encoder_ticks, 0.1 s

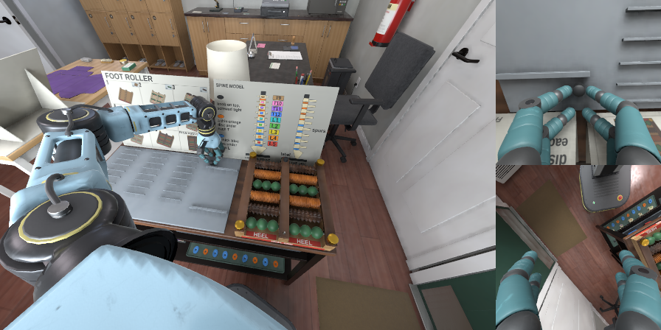R joints 122 84 -91 131 114 -110 -29, 316 -301 263, 0 0 -100, 16 99 0, 112, tips 19 -66 131, 19 66 131, -19 66 131, -19 -66 131. L joints 76 75 -90 92 -94 77 129, 456 436 25, -1 0 -100, -37 93 1, 18, tips 18 18 131, 19 -17 131, -19 -12 131, -19 13 131. Torso joints 611. Base. Head 33 49. Camera 118 43 548, 55 36 -75, 55 -84 0
3432,3005,1014,3543,3341,796,1714,112,19,-66,131,19,66,131,-19,66,131,-19,-66,131,2917,2905,1024,3091,978,2927,3513,18,18,18,131,19,-17,131,-19,-12,131,-19,13,131,611,0,0,2048,2425,2602

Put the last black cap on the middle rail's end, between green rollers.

3432,3005,1014,3543,3341,796,1714,112,19,-66,131,19,66,131,-19,66,131,-19,-66,131,2917,2905,1024,3091,978,2927,3513,2,18,10,129,19,-5,127,-19,-4,127,-19,6,128,611,0,0,2048,2425,2602
